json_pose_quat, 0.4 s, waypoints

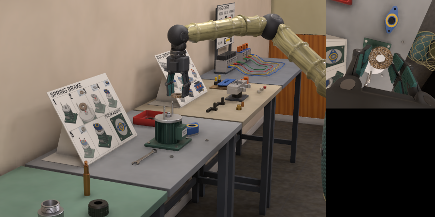R 760 -209 207, 0 0 -100, -96 27 0, 54. Camera 414 1890 680, 18 -95 -25, -98 -19 0
{"arm": {"position": [0.760, -0.209, 0.207], "rotation": [0.001, 0.603, -0.798, -0.001], "gripper": 0.054}}

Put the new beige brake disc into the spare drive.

{"arm": {"position": [0.787, -0.154, 0.193], "rotation": [-0.004, 0.620, -0.784, 0.002], "gripper": 0.044}}
